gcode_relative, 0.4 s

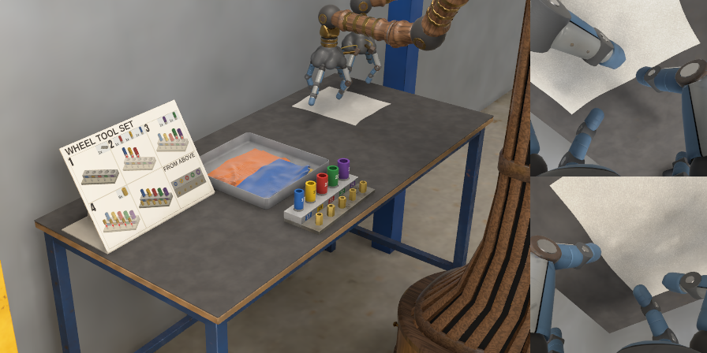R 718 -227 83, 0 0 -100, 98 22 0, 68, tips 0 -44 179, 146 0 157, 0 44 179, -146 0 158. L 714 -28 83, 0 0 -100, -97 -22 0, 68, tips 0 44 179, 146 0 157, 0 -44 179, -146 0 157. Base. Camera -799 2178 1166, 56 -68 -47, -77 -63 0

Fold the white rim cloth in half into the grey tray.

T1 G91 G1 X0.5 Y-1.7 Z-12.9 A0.0 B0.0 C0.0 S67.5
T2 G91 G1 X-0.1 Y-1.7 Z-12.1 A0.0 B0.0 C0.0 S67.8
